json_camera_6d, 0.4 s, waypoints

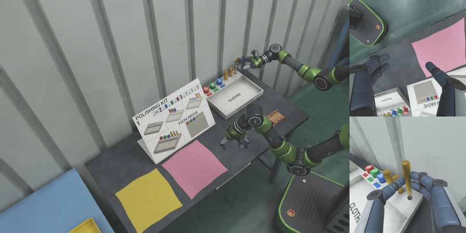R 386 -323 1928, -90 4 43, 24 -77 59, 8, tips 0 -13 145, 12 12 147, -12 12 146. L 277 144 1465, 8 62 78, -99 15 -2, 76, tips 0 47 146, 12 -46 147, -12 -46 147. Base. Camera 2321, -8 -61 -78
{"right": {"position": [0.386, -0.323, 1.928], "rotation": [-0.357, -0.637, -0.684, 0.243, -0.770, 0.590], "gripper": 0.008, "thumb": [0.000, -0.013, 0.145], "index": [0.012, 0.012, 0.147], "middle": [-0.012, 0.012, 0.146]}, "left": {"position": [0.277, 0.144, 1.465], "rotation": [0.128, 0.773, -0.621, -0.989, 0.150, -0.017], "gripper": 0.076, "thumb": [0.000, 0.047, 0.146], "index": [0.012, -0.046, 0.147], "middle": [-0.012, -0.046, 0.147]}, "base": [0.000, 0.000, 0.000]}

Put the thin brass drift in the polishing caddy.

{"right": {"position": [0.387, -0.316, 1.936], "rotation": [-0.353, -0.634, -0.688, 0.246, -0.772, 0.586], "gripper": 0.000, "thumb": [0.000, 0.002, 0.139], "index": [0.012, -0.001, 0.141], "middle": [-0.012, -0.001, 0.141]}, "left": {"position": [0.277, 0.144, 1.465], "rotation": [0.128, 0.773, -0.621, -0.988, 0.151, -0.016], "gripper": 0.076, "thumb": [0.000, 0.047, 0.146], "index": [0.012, -0.046, 0.147], "middle": [-0.012, -0.046, 0.147]}, "base": [0.000, 0.000, 0.000]}
